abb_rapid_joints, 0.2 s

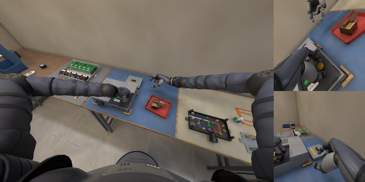R joints 93 33 -134 78 53 29 80, 618 -70 135, -7 71 -70, 83 43 36, 16, tips 15 25 125, 15 69 126, 7 43 74, -10 40 66, -21 39 60. L joints 84 46 -111 114 40 -45 62, 498 114 79, 0 0 -100, -86 51 0, 29, tips 15 -25 124, 24 -69 125, 6 -69 125, -10 -40 66, -22 -39 59. Torso joints 774. Base. Head 4 50. Camera 127 7 631, 64 5 -77, 7 -100 0
T_ROB_R: MoveAbsJ [92.6,33.4,-134.0,77.7,52.8,28.6,79.8], vmax, fine, tool0;
T_ROB_R: g_MoveTo 15.9;
T_ROB_R: Set_thumb [15.1,25.2,124.7];
T_ROB_R: Set_index [15.4,68.9,125.8];
T_ROB_R: Set_middle [6.5,43.4,74.0];
T_ROB_R: Set_ring [-9.8,40.0,65.9];
T_ROB_R: Set_little [-21.0,38.7,59.7];
T_ROB_L: MoveAbsJ [84.0,45.5,-111.4,114.5,40.4,-45.2,61.6], vmax, fine, tool0;
T_ROB_L: g_MoveTo 29.3;
T_ROB_L: Set_thumb [15.1,-24.6,124.1];
T_ROB_L: Set_index [23.8,-68.9,124.8];
T_ROB_L: Set_middle [6.0,-68.9,125.2];
T_ROB_L: Set_ring [-9.7,-40.3,65.6];
T_ROB_L: Set_little [-21.6,-39.3,59.4];
Set_torso [774.3];
Set_base [0.0,0.0,0.0];
Set_head [4.2,50.2];

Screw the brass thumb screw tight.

T_ROB_R: MoveAbsJ [92.7,33.4,-134.0,77.7,52.7,28.7,79.9], vmax, fine, tool0;
T_ROB_R: g_MoveTo 16.0;
T_ROB_R: Set_thumb [15.3,25.4,124.7];
T_ROB_R: Set_index [15.3,68.6,125.8];
T_ROB_R: Set_middle [6.5,43.5,74.2];
T_ROB_R: Set_ring [-9.8,39.9,65.7];
T_ROB_R: Set_little [-20.7,38.7,59.7];
T_ROB_L: MoveAbsJ [79.1,40.7,-106.0,116.7,33.0,-67.5,87.5], vmax, fine, tool0;
T_ROB_L: g_MoveTo 29.5;
T_ROB_L: Set_thumb [14.4,-24.4,124.2];
T_ROB_L: Set_index [23.8,-68.2,124.8];
T_ROB_L: Set_middle [6.0,-68.6,125.2];
T_ROB_L: Set_ring [-9.8,-40.4,65.3];
T_ROB_L: Set_little [-21.4,-39.4,59.4];
Set_base [0.1,0.0,0.0];
